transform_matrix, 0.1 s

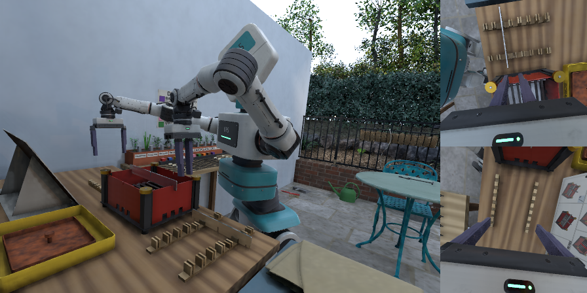R 611 -356 168, -7 12 -99, 87 50 0, 128. L 333 94 181, -7 14 -99, 87 49 1, 28. Base. Camera 500 822 387, -37 -92 -14, -93 36 7
right matrix: -0.495 0.866 -0.069 0.611 0.858 0.500 0.119 -0.356 0.137 -0.001 -0.991 0.168; gripper: 0.128
left matrix: -0.486 0.871 -0.071 0.333 0.860 0.491 0.140 0.094 0.157 0.007 -0.988 0.181; gripper: 0.028
base: 0.000 0.000 0.000

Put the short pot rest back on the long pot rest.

right matrix: -0.493 0.867 -0.069 0.611 0.859 0.498 0.118 -0.356 0.137 -0.001 -0.991 0.167
left matrix: -0.475 0.876 -0.088 0.300 0.861 0.483 0.161 0.134 0.184 0.001 -0.983 0.151
